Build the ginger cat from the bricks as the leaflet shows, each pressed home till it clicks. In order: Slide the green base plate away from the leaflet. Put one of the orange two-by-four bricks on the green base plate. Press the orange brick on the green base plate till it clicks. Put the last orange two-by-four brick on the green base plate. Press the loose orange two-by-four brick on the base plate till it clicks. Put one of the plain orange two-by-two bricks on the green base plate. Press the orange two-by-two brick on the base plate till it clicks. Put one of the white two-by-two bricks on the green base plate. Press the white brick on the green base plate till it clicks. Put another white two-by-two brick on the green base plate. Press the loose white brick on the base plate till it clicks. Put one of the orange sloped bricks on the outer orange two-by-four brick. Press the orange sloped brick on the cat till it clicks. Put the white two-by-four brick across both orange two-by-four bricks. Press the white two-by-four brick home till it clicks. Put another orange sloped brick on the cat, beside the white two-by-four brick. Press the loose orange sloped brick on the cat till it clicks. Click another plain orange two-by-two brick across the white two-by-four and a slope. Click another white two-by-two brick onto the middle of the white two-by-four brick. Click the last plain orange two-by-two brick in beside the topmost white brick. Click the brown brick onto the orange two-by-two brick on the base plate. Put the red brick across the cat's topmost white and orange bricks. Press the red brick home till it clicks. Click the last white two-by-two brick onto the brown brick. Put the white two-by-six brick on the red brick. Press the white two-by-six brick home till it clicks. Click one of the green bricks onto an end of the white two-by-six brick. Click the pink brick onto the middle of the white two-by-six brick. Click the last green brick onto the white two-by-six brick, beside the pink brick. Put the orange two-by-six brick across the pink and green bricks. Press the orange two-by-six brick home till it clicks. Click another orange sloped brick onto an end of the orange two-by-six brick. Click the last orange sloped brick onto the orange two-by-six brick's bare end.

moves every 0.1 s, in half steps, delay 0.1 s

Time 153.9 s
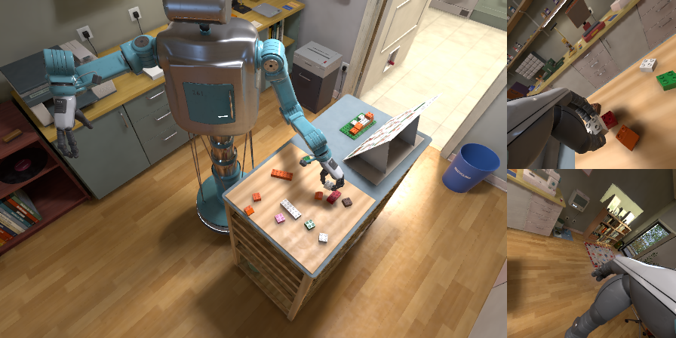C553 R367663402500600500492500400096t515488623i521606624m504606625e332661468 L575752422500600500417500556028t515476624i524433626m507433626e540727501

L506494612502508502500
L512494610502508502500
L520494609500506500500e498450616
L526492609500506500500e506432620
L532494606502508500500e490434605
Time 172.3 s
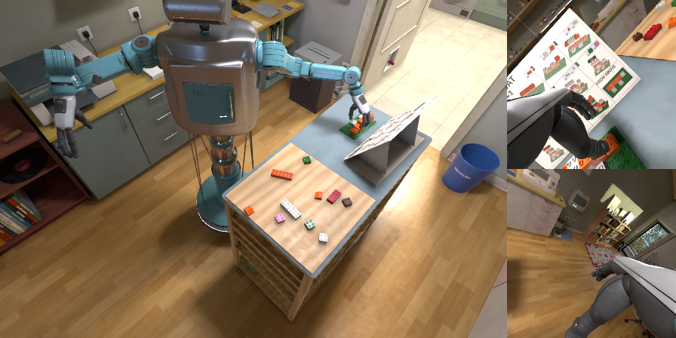C553 R367663402500600500492500400096t515488623i521606624m504606625e332661468 L619748506500600501439500579052t515486624i524421625m507419625e542703552

L433502415500510502500
L439504411500510502500
L445504407498510500500
L449504405498510500500
L455504402500512502500e514530457
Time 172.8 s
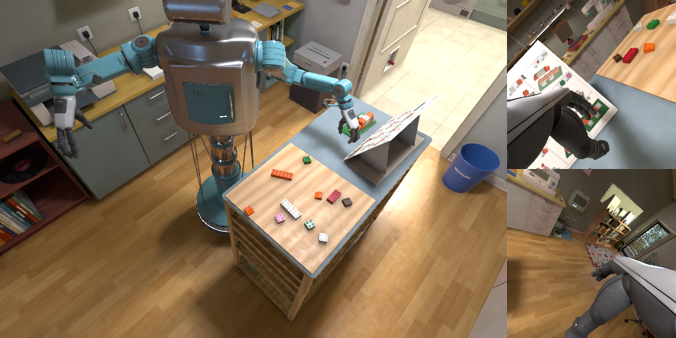C553 R367663402500600500492500400096t515488623i521606624m504606625e332661468 L603749482500600500446500584053t515487624i524420626m507419625e537708549

L461504400500512502500
L468504396500510500500
L474506395500510500500
L480506395500510500500
L486506393498510500500
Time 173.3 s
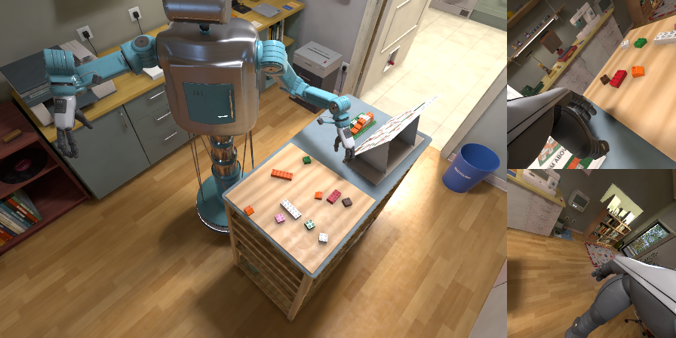C553 R367663402500600500492500400096t515488623i521606624m504606625e332661468 L594750455500600501455499589053t515487624i524420626m507419625e543716536

L492506392498510500500
L498508394500510500500
L504508394500510500500
L510508393498510500500
L514510395498510500500e527496406
